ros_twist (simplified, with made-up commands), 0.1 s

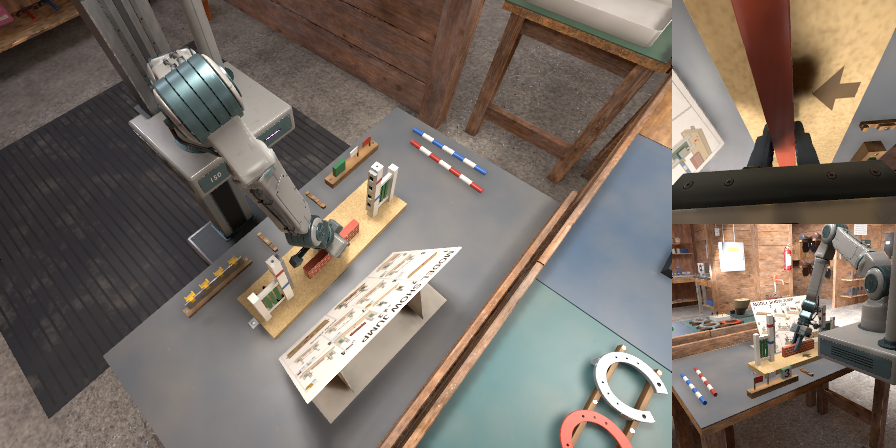R 497 64 816, 0 46 -89, -100 0 0, 21. Base. Camera 813 -242 1686, -36 34 -87, 73 69 -3

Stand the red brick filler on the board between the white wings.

twist: {linear: {x: 0.000, y: 0.000, z: 0.000}, angular: {x: 0.00, y: 0.00, z: 0.00}}
gripper: {position: 0.051}
cmd_vel: {linear: {x: 0.000, y: 0.000}, angular: {z: 0.00}}
